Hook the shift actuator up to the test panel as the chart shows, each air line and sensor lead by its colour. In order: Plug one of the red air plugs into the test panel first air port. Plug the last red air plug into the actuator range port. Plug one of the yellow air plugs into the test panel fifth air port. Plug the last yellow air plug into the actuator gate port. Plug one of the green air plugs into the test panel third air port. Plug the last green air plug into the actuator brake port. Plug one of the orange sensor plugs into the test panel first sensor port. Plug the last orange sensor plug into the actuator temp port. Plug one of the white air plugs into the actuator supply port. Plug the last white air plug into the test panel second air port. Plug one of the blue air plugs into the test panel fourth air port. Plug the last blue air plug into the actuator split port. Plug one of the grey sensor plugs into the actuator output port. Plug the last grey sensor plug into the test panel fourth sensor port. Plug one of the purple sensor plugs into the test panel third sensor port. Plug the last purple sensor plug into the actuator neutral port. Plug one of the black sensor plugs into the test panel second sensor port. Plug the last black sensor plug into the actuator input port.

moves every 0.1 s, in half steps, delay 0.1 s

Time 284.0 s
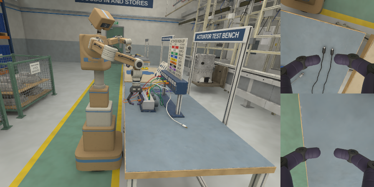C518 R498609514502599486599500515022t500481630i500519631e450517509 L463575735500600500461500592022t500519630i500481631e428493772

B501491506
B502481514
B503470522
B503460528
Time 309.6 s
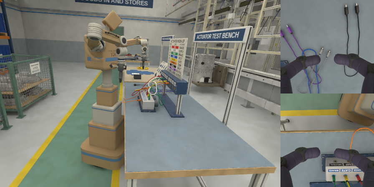C518 R458575544499600500502500600023t500480630i500519631e417486517 L515575715500600500502500600022t500519630i500481631e498494763

B492517422
B492516424
B493514429
B493513434
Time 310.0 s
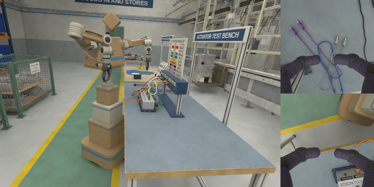C518 R435575544499600500522500598023t500480630i500519631e392486525 L525575701500600500522500598022t500519630i500481631e515494753

B494513440
B495511448
B495509455
B496507464
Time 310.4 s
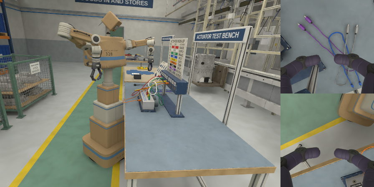C518 R416575548499600500538500593023t500480630i500519631e369486537 L531575687500600500538500592022t500519630i500481631e531494740

B497506473
B498504482
B499501491
hold
